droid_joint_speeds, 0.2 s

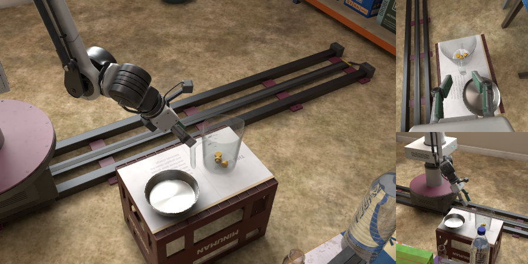R joints 53 57 165 27 71 -57, 512 -467 469, 54 -1 -84, -2 -100 0, 50. Torso joints 59. Camera 149 -1129 1211, 37 61 -70, 87 -50 2

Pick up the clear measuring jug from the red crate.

[-0.03, 0.12, 0.02, 0.00, 0.00, -0.01, 0.60, 0.000]
